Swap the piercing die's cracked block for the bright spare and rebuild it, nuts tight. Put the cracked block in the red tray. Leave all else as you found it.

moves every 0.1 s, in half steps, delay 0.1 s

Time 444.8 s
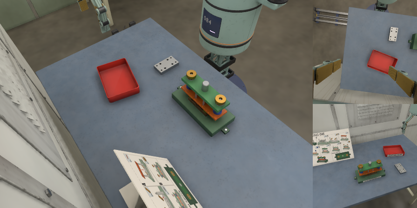C554 R428640454500600500559500419176e496464485

hold
B500503500
B500511500
B500522500
B500533501
B500542501
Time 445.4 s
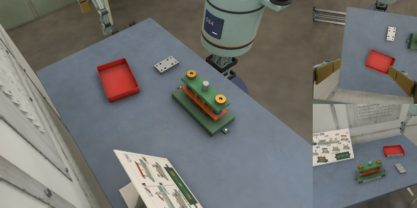C554 R432640449500600500559499419176e499464482

B500551501
B500558500
B500563501
B500566501
B500567501
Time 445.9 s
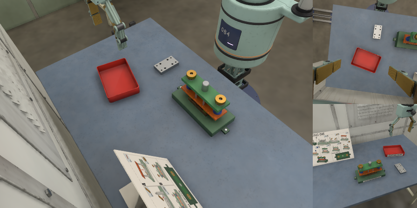C554 R451640423500600500559500420176e519464455

B500566501
B500562501
B501558501
B501551500
B500543500
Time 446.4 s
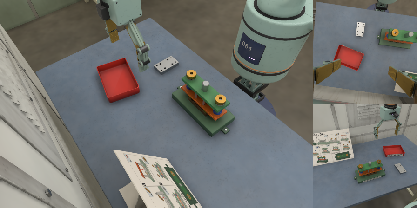C554 R470640397500600500560500420176e537464429

B500534500
B500523501
B500512501
hold
hold
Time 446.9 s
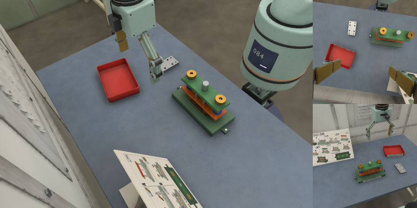C554 R476639389500600500560501420176e544464420

hold
hold
hold
R508500501500514500460
R519502504500532500460
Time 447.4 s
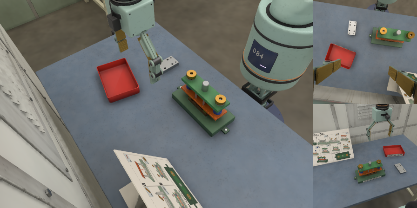C554 R477640389500600500557500418176e544464421

R531502507500552500460
R541502510500568500460
R547502511500578500460
R547504511500580500460
R545504511500580498460
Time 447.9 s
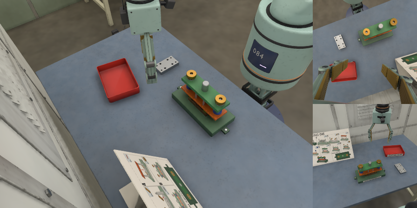C554 R486640391499600500507500400129e548461421

R547504511500580498460
R547504511500580498460
R547504511500580498460
R545504511500580498473
R547504511500580498500
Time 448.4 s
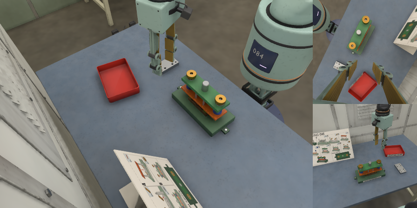C554 R498641394499600500439499421058e554458423

R547504511500580498500
R547504511500578498500
R547502511500580498500
R547504511500580498500
R547504511500580498500
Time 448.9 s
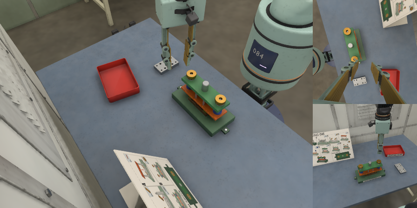C554 R510642397499600500402499482052e560455424

R545506511500578498500
R543510510500574498500
R539516510500566498500
R527520505500544498500
R512520503500522498500
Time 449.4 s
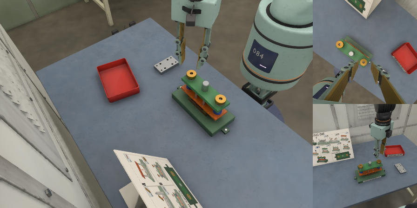C554 R522646399499600500412499547052e563453423

R502512502
R500506502
hold
hold
R500510500
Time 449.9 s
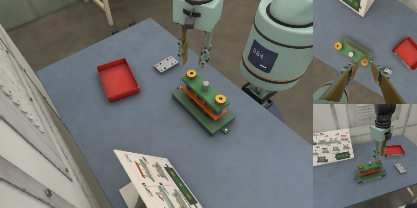C554 R522648399500600500413500550052e562454422

R502522500
R500540498
R502550500
R500548500
R500538500500500500500
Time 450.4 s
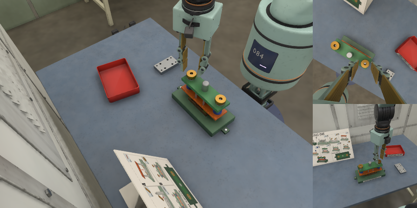C554 R522658399500600500413500550052e552460417

R500524500
R500514500500500500500
hold
hold
R500500500500500500472
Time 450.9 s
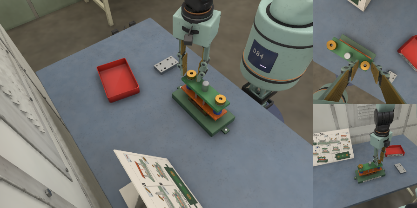C554 R522661399500600500413500550052e549463415

hold
hold
hold
hold
hold
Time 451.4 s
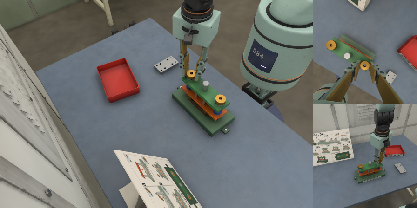C554 R522661400500600500413500550036e549463415

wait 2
R500500498500496500500
R500500498500488500500
R500500498500462500500
R500500498500432500500
R500500498500416500500
R500500498498414500500
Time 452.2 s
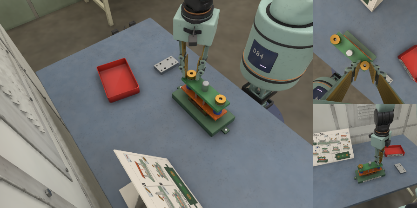C554 R522661400500600501404500526036e549463415

R500500498498414500500
R500500498500414500500
R500500498502414500500
R502500498500412500500
R502500498496414496500
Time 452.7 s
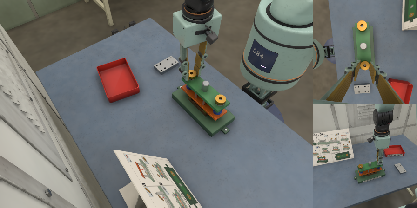C554 R522661399499600502417500445036e549463414

R502498498498414498500
R500498500502414502500
R500498498502414502500
R502498498500414498500
R502498498500414496500
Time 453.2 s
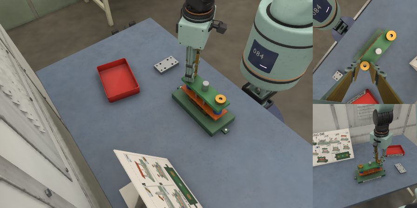C554 R522661399499600501471500404036e549462414

R502498500500414500500
R500498500498414502500
R500498498500414500500
R502498498500414500500
R500498498500414500500
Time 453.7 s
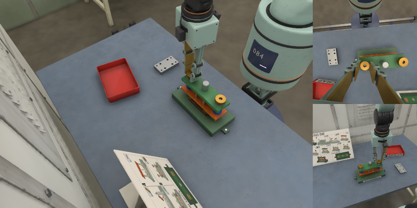C554 R522661399500600500546500411036e549463415

R500498500498414500500
R500498500498414500500
R500498500500414500500
R500498498502414500500
R500498498500414500500
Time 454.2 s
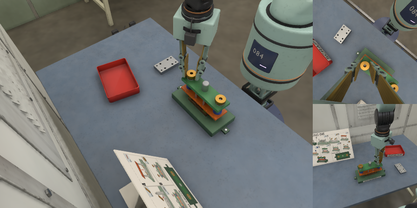C554 R522661399500600500597500476036e549463414

R502498498498414498500
R500498500498414498500
R500498500502414500500
R500498500500414500500
R502498498498414498500
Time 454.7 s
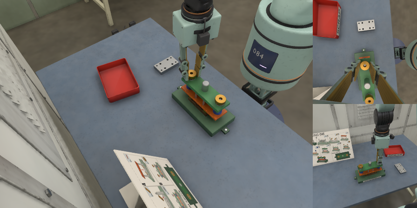C554 R522661399500600501590499543036e549463414

R500498500498416500500
R500498500502414502500
R500498500500412500500
R500498498498414496500
R500498500500426500500
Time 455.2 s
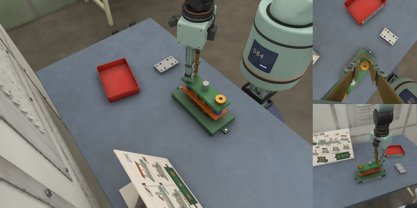C554 R522661399500600500534500594036e549462415

R500498500500454504500
hold
hold
hold
hold
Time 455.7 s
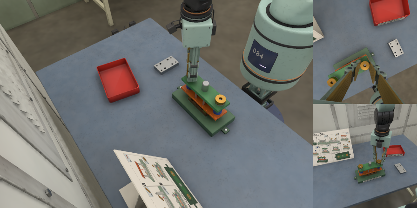C554 R522661399502600500500500600036e548463415

R500498500500502502510
R500498498500510500509
R500498498500538500500
R500498500500568500500
R500500500500582500500
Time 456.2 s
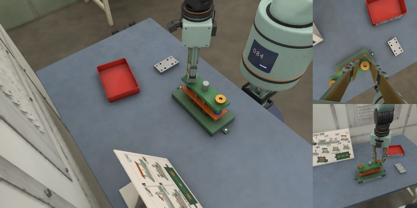C554 R522660399500600500518500598046e549462415

R500500500500586500500
R502500500500586500500
R500500500500584500500
R500500500500584500500
R500500500500584500500
